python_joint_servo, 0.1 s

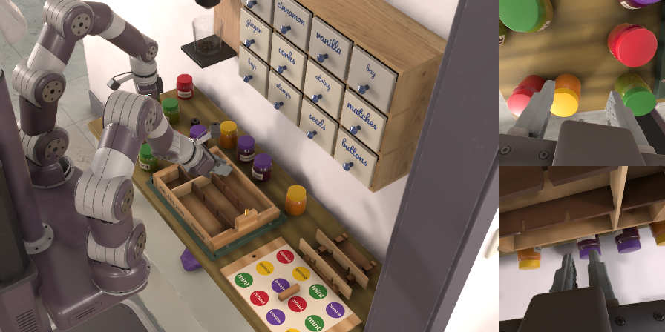R joints -37 -8 52 106 76 -29 138, 443 -30 107, 72 -5 -70, 7 100 0, 19. L joints 12 9 18 112 0 41 -32, 387 261 109, 0 0 -100, -35 -94 0, 65. Torso joints 549. Base. Camera -298 -1073 1357, 45 56 -70, 81 -59 4
right.servo_j([-0.648, -0.134, 0.901, 1.849, 1.318, -0.504, 2.405])
right.gripper.move(0.019)
left.servo_j([0.214, 0.163, 0.314, 1.948, -0.004, 0.712, -0.565])
left.gripper.move(0.065)
torso.move(0.549)
base.move(0.000, 0.000, 0.000)

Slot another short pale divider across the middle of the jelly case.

right.servo_j([-0.481, -0.115, 0.850, 1.864, 1.230, -0.447, 2.402])
left.servo_j([0.213, 0.153, 0.335, 1.937, -0.005, 0.711, -0.564])
torso.move(0.550)
